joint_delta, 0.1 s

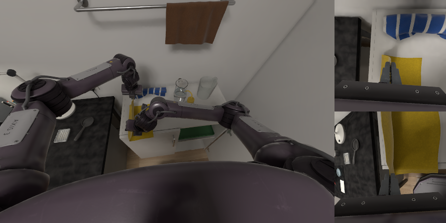R joints 53 15 -80 102 -56 -41 153, 393 151 470, 25 49 -84, 3 -87 -50, 2. L joints 81 20 -94 63 -78 -22 -47, 624 162 470, 23 19 -95, 3 -98 -19, 2. Torso joints 791. Base. Camera 126 -7 1040, 53 -6 -84, -11 -99 0

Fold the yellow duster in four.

R487532487510531500468498 L487449489441503500499498 B500500500
